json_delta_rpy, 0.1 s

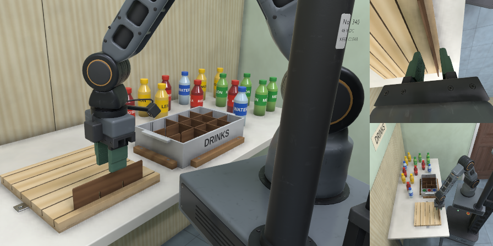R 297 293 95, 1 0 -100, -94 -34 -1, 32. Base. Camera -290 445 388, 83 -45 -33, -47 -88 4

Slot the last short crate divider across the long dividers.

{"arm": {"position": {"x": -0.7, "y": 0.8, "z": -0.6}, "rotation": {"roll": -0.2, "pitch": -0.1, "yaw": 0.3}}}
